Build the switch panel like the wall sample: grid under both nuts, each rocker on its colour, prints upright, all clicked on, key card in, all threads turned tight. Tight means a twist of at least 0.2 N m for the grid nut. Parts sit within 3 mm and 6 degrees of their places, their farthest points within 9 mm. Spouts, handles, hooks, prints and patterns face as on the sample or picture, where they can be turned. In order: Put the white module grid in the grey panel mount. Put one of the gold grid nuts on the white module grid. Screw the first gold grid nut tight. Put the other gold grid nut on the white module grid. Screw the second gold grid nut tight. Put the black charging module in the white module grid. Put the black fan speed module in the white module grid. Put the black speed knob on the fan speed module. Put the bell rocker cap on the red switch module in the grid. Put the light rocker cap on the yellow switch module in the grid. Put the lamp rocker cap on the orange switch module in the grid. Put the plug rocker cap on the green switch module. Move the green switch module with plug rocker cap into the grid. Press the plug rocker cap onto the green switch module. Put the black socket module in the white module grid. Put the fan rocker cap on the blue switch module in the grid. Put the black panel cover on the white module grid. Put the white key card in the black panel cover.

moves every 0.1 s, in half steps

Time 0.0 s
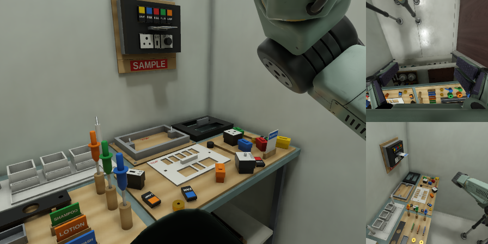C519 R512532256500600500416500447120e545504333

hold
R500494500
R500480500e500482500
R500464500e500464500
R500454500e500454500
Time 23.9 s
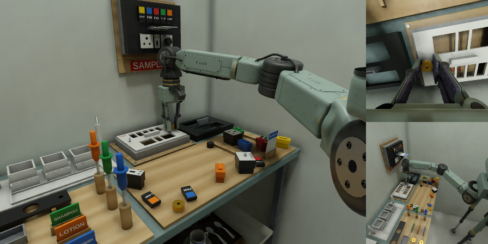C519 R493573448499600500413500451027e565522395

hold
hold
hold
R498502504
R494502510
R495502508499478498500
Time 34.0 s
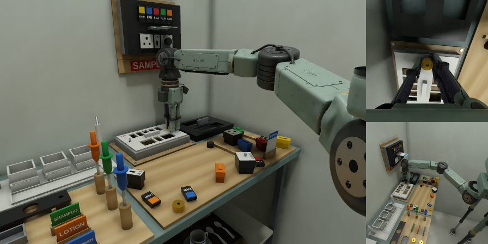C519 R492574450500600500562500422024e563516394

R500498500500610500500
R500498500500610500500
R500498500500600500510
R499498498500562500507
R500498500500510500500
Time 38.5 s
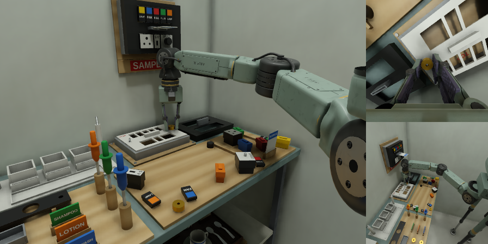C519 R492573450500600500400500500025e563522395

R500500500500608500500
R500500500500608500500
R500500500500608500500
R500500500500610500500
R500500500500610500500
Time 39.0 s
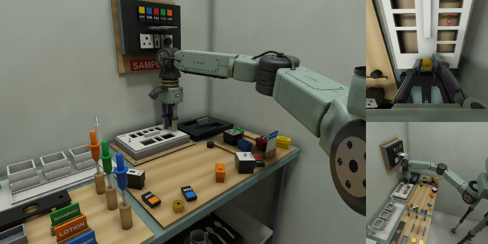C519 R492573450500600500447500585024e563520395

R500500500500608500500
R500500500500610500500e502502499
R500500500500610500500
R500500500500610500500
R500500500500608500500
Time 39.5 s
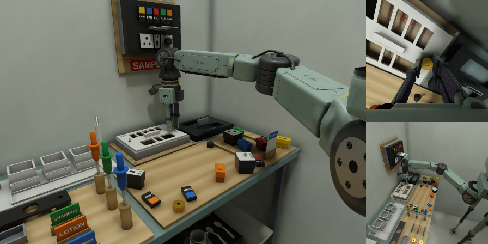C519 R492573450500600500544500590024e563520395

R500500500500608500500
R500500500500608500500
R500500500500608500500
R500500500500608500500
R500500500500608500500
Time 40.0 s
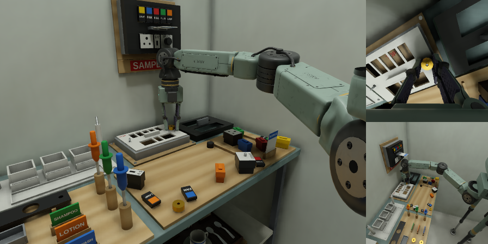C519 R492574450500600500599500511024e563518394

R500498500500608500500
R500498500500608500500
R500498500500610500500
R500498500500610500500
R500498500500610500500
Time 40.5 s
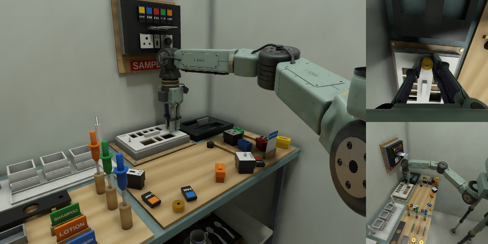C519 R492574450500600500562500421024e563516394

R500498500500608500500
R500498500500608500500
R500498500500600500510
R500498500500560500507
R500498500500512500500
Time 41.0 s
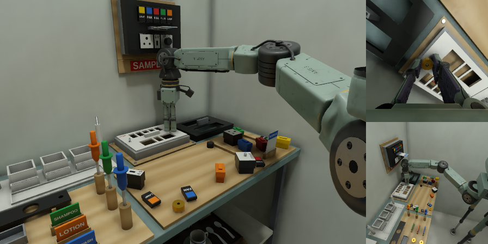C519 R492573450500600500480500402029e562513393

R500500500500454500500
R500502500500412500500
R500502500500394500500
R500500500500392500500
R502500499500392500500
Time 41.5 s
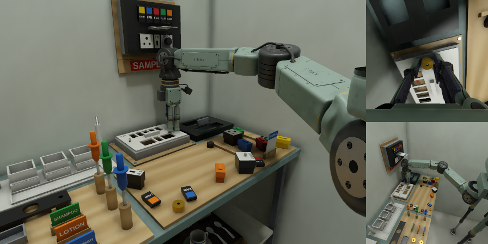C519 R492573450500600500551500414032e563515394

R500500500500392500500
R500500500500390500500
R500500500500390500500
R500500500500390500500
R500500500500390500500
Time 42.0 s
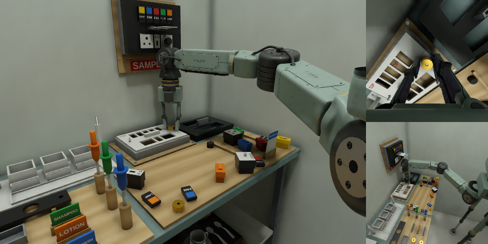C519 R492573450500600500600500498032e563517394

R499500498502392499500
R500500500502392499500
R500500500500390500500
R500500500498390501500
R500500500500392500500
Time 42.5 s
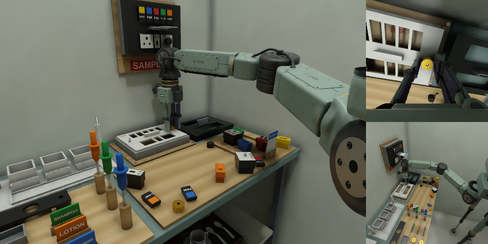C519 R492573450500600500555500584032e563519395

R500500500500392500500
R500500500500390500500
R500500500500390500500
R500500500500390500500
R500500500500392500500
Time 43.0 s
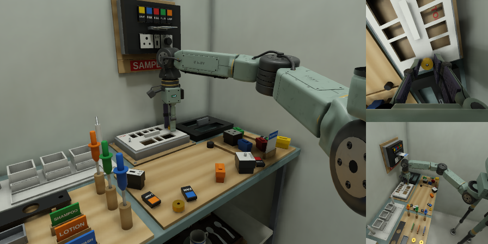C519 R492573450500600500458500591032e563521395

R500500500500390500500
R500500500500388500500
R500500500500390500500
R500500500500392500500
R500500500500390500500
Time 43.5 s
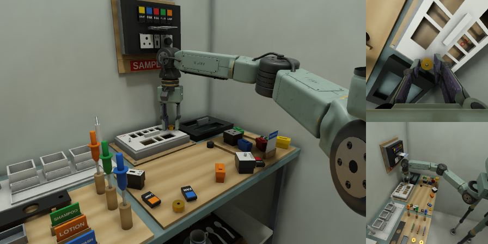C519 R492573450500600500401500513032e563522395

R500500500500390500500
R500500500500390500500
R500500500500400500500
R500500500500436500500
hold
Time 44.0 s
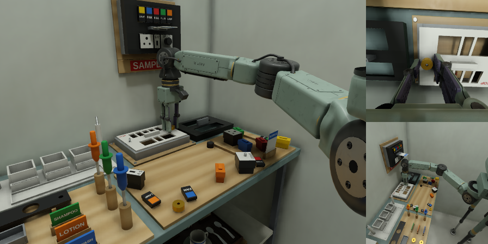C519 R492573450500600500427500432032e563523395

hold
hold
R500500500500504500487
R500500500500514500500
R500500500500550500500
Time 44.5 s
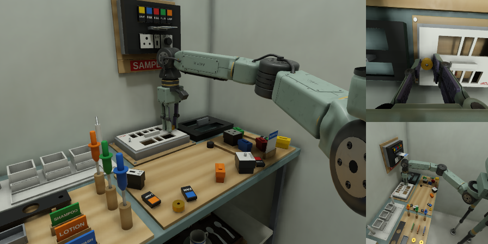C519 R492573450500600500422500437026e563523395

R500500500500588500500
R500500500500606500500
R500500500500608500500
R500500500500608500491
R500500500500610500500
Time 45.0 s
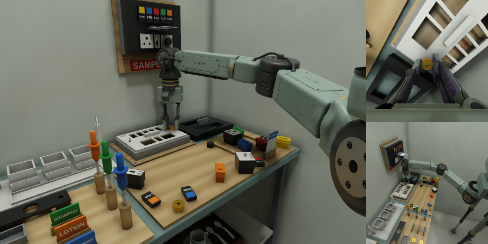C519 R492573450500600500404500529025e563522395

R500500500500608500500
R500500500500610500500
R500500500500608500500e498502501
R500500500500610500500
R500500500500610500500
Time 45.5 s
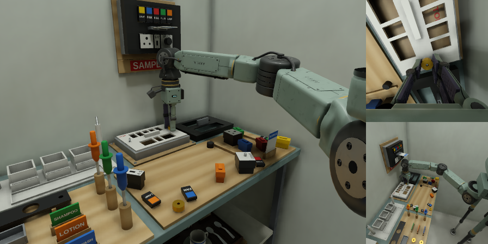C519 R492573450500600500474500596025e563521395

R500500500500610500500
R500500500500612500500
R500500500500608500500
R500500500500610500500
R500500500500608500500
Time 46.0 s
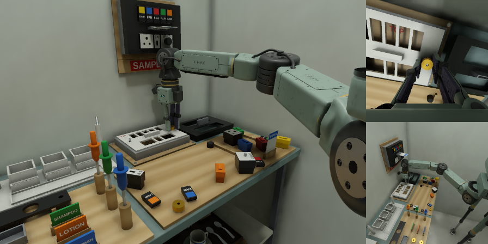C519 R492574450500600500569500573025e563519395

R500500500500608500500
R500500500500608500500
R500500500500610500500
R500498500500608500500
R500498500500610500500
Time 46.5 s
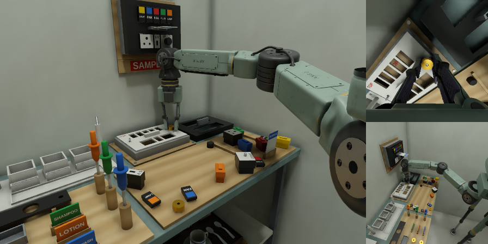C519 R492574450500600500598500480025e563517394

R502498499500610500500
R500498500500608500500
R500498500500608500500
R500498500500608500500
R499498498501608502500
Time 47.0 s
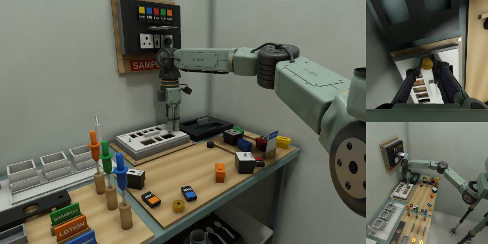C519 R492574450500600500535500406025e562515394

R499498498501608502500
R499498498500600500510
R500498500500558500507
R500498500501510502500
R503500501501456502500
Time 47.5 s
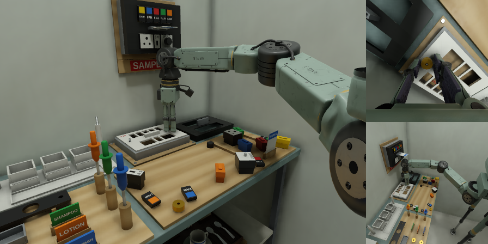C519 R492573450500600500486500401032e562513393

R500500500500418500500
R500500500500402500500
R500500500500398500500
R500502500500396500500
R500502500500398500500
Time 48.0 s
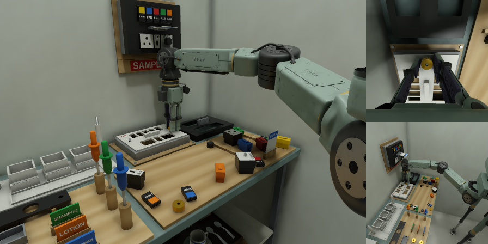C519 R492573450500600500570500428032e563516394

R500500500502398499500
R500500500502396499500
R500500500500398500500
R500500500500398500500
R500500500500398500500
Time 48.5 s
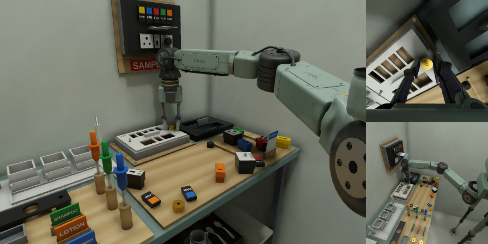C519 R492573450500600500599500515032e563517394

R500500500500396500500
R500500500500398500500
R500500500500398500500
R500500500500398500500
R500500500500400500500
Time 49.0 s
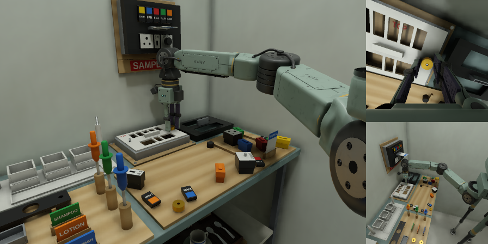C519 R492573450500600500545500589032e563519395

R500500500500400500500
R500500500500396500500
R500500500500398500500
R500500500500400500500
R500500500500400500500
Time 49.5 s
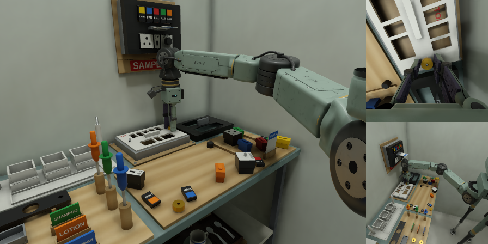C519 R492573450500600500454500589032e563521395

R500500500500404500500
R500500500500438500500
hold
R500500500500496500500
hold
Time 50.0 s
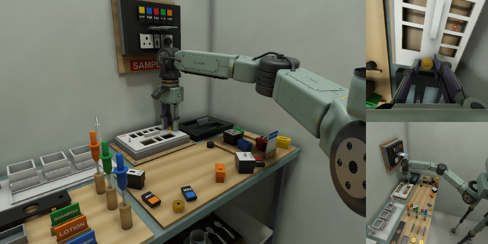C519 R492573450500600500425500566032e563521395

hold
R500500500500504500482
R500500500500514500500
R500500500500548500500
R500500500500582500500
R500500500500598500500
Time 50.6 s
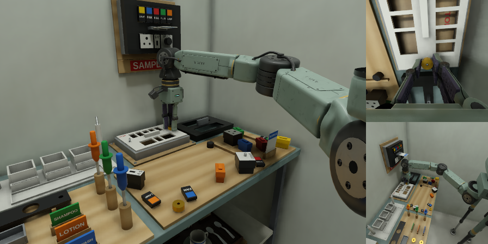C519 R492573450500600500450500587025e563521395

R500500500500600500500
R500500500500602500500
R500500500500602500500
R500500500500600500500
R500500500500600500500
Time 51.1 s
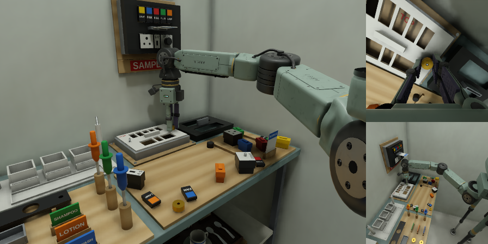C519 R492573450500600500541500591025e563519395

R500500500500600500500e497500502
R500500500500600500500
R500500500500600500500
R500500500500600500500
R500500500500602500500
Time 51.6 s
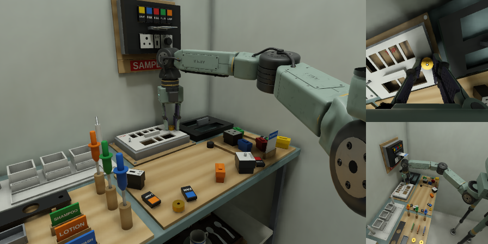C519 R492573450500600500597500522025e563518395

R500500500500598500500
R500500500500584500500
R500500500500570500500
R502500499500562500500
R502500499498560501500
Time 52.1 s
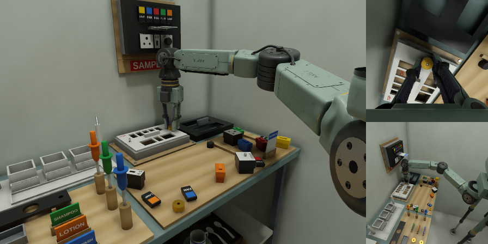C519 R492573450500600500586500450025e563517394

R502500499498558501500
R502500499500562500500
R500500500500562500500
R500500500500484500500
hold
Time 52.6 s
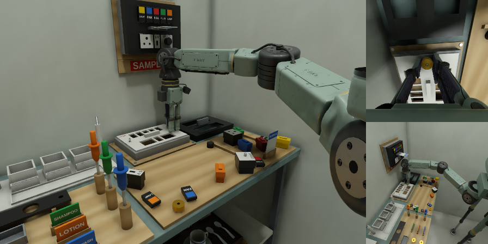C519 R492573450500600500564500423025e563516394

hold
hold
hold
R500498500500508500500
R500498500500514500500
R502498499500516500500
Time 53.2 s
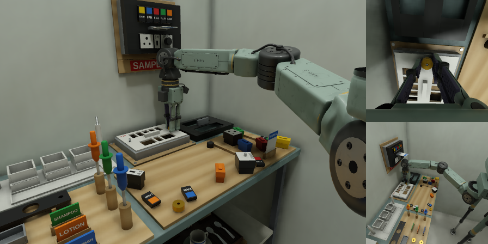C519 R492573450500600500568500426025e563516394

R502498499500516500500
hold
hold
R500498500500502500510
R500498500500502500509
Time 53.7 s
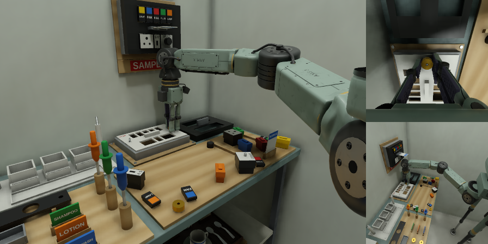C519 R492573450500600500563500422025e563516394

hold
hold
hold
hold
R502496499501500502500
R501490497505500504500
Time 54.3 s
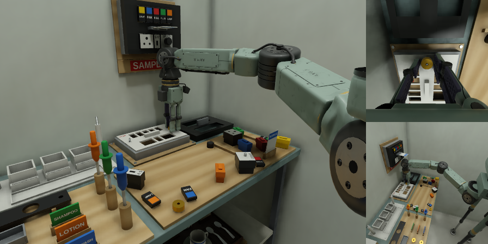C519 R492573450499600500562501422034e563515394

R502480496508498505500
R504474491509490507500
R503478473512468509500
R505484453514446508504
R506492436513426502500
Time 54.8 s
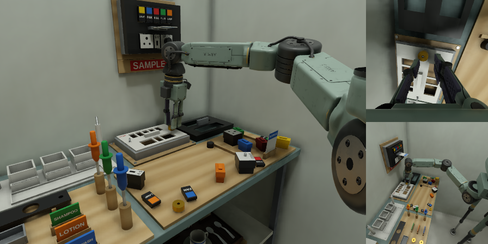C519 R493568444492599509577512438034e575511392

R507498424509408495500
R506500420503404489500
R506500420500402488500
R507500422500404488500
R506502420500402488500
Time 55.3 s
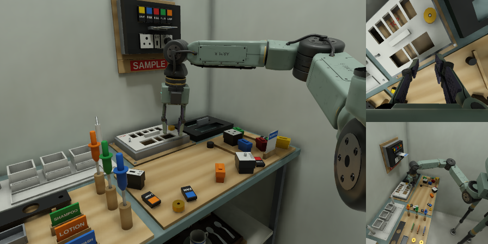C519 R494567423492599507597506522038e585511391

R506500420500404488500
R507500422499404491500
R507500422499402491500e506518503
R506502420498402492500
R505502418499402494500
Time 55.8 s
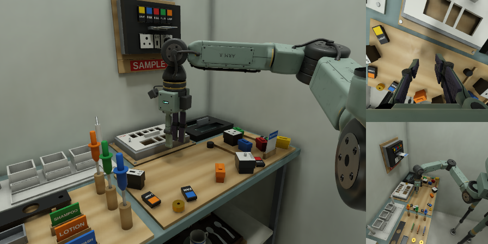C519 R496568401497600502542499591038e588514391

R506500423500404496500
R507500422500402496500
R506500420499404494500
R505500418498402497500
R505500418498400497500
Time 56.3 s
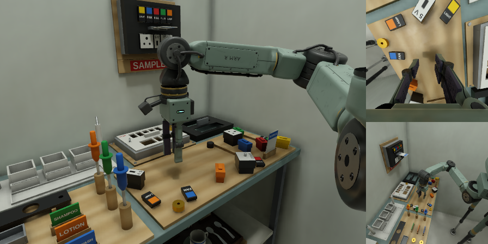C519 R498567379499600501454499589038e587517392

R507500422499404498500
R507500422499404498500
R507502417499400498500e478504506
R506506420499404498500e474492504
R505520434497418499500e477504504
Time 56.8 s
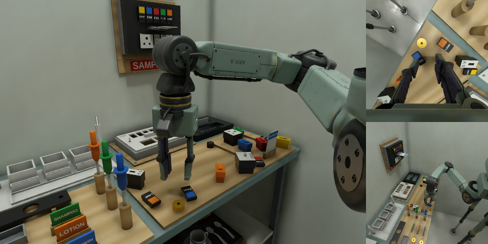C519 R500568358500600501402500518038e581519393

R505536446497434499500e477528509
R503538466498458501500e485530506
R500528484500482500500
R500516496500494500500
hold
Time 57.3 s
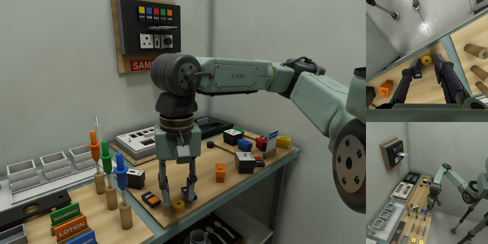C519 R500576349500600500401500483038e578524395

hold
hold
hold
R503510501500502500500
R503520501
R500524500
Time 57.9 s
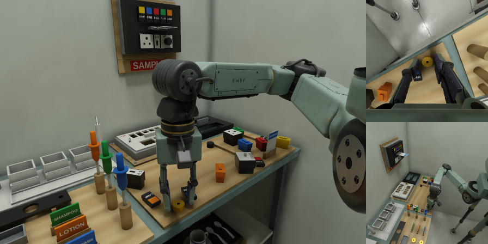C519 R501578350500600500401500484038e578525395

R500522500
R502514499
R500506500
hold
R500500500499500498479
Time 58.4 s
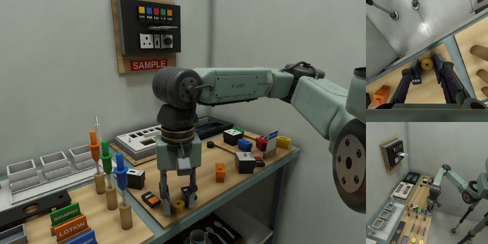C519 R501581349500600500401500484038e578527395

hold
hold
hold
hold
hold
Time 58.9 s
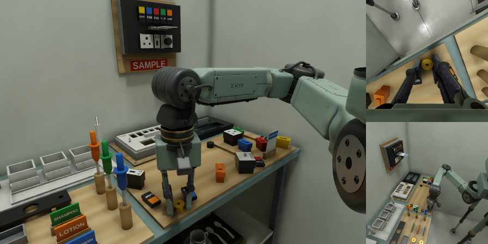C519 R501581349501600500401501484025e578527395

hold
hold
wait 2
R498484501
R497466506
R486446524500494500500
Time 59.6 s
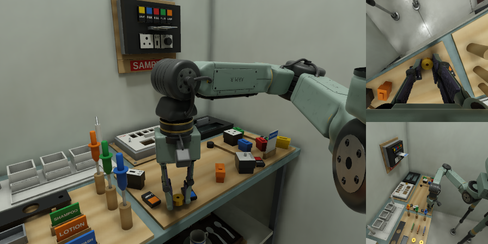C519 R500576351501600500401501484025e578525395

R472436547500486500500
R456452575500478500500e490478499
R445478595500474500500e485474497
R440494603501472502500e477486500
R437498609501470502500e467500503
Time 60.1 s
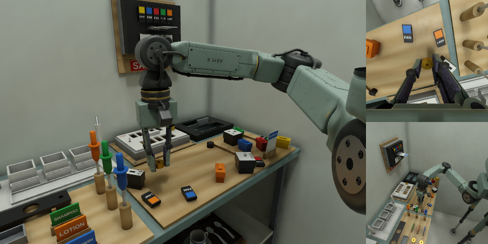C519 R487567373501600499407500462025e574519394

R435502610503470501500
R436504607503470501500
R435502610503468501500
R437502609503470501500
R437502609504470502500
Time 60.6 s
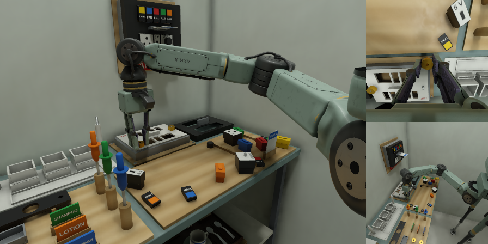C519 R470567403501600498421500438025e559521395

R439502605504470502500
R445502595503474501500
R456502575503480501500
R472506547504486502500
R487510521
